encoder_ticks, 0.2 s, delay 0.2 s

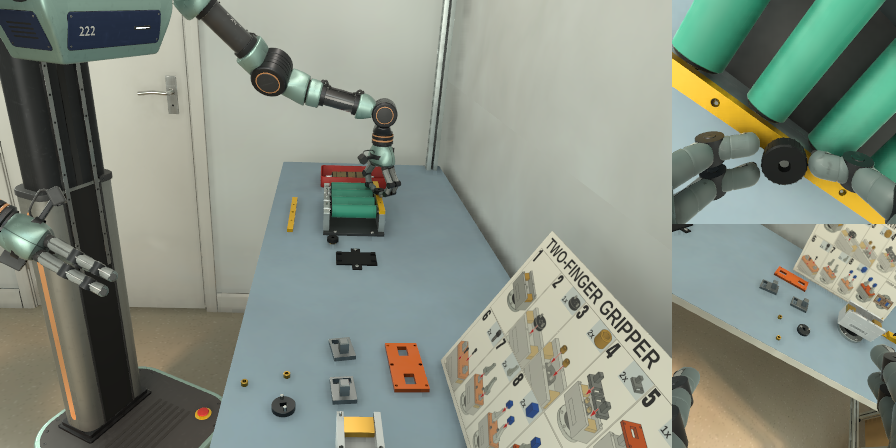R joints -50 67 117 32 1 74, 387 -327 1003, 71 42 -56, 68 -60 41, 126, tips 0 -75 146, 12 74 147, -12 74 147. L joints 26 33 45 30 -77 -51, 489 543 874, 0 0 -100, -88 47 0, 32, tips 0 25 129, 12 -24 131, -12 -24 131. Torso joints 884. Base. Camera 989 -798 1406, -39 83 -41, 90 44 3
1480,2814,3379,2412,2056,2894,126,0,-75,146,12,74,147,-12,74,147,2344,2420,2562,2387,1173,1470,32,0,25,129,12,-24,131,-12,-24,131,884,0,0,2048

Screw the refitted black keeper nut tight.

1480,2814,3379,2414,2056,2893,126,0,-75,146,12,74,147,-12,74,147,2344,2421,2561,2390,1174,2030,32,0,25,129,12,-25,131,-12,-23,131,884,0,0,2048
